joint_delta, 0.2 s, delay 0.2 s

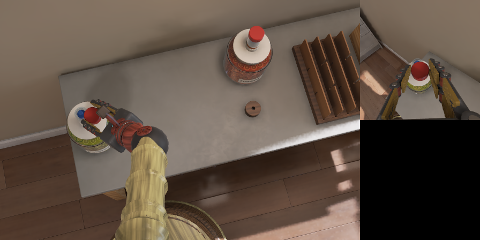R joints 28 -29 39 126 75 37 66, 468 -50 320, 65 31 -69, 43 -90 1, 43. Torso joints 204. Camera 96 -102 1486, 21 -12 -97, -49 -87 0

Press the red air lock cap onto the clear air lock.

R412513537465584431495491
